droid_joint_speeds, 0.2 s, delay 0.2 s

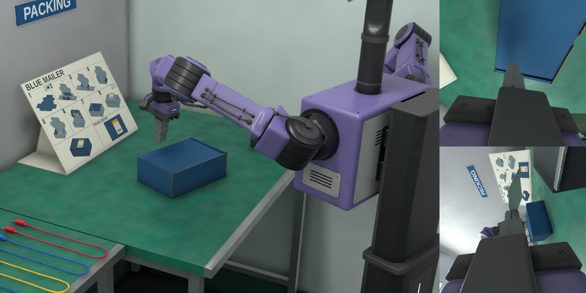R joints 133 56 0 130 -90 69 51, 491 -214 132, 84 55 -1, -1 0 -100, 0. L joints 119 28 51 79 -39 -82 -28, 605 187 147, 10 0 -100, -100 0 -10, 0. Torso joints 706. Base. Camera -782 1396 929, 63 -66 -40, -71 -70 4

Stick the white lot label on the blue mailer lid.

[-0.57, -0.63, 0.82, -0.06, 0.74, 0.56, -0.71, 1.00, 0.00, 0.02, 0.00, 0.00, 0.00, 0.03, -0.03, 1.00, 0.000, 0.000, 0.000, 0.00]
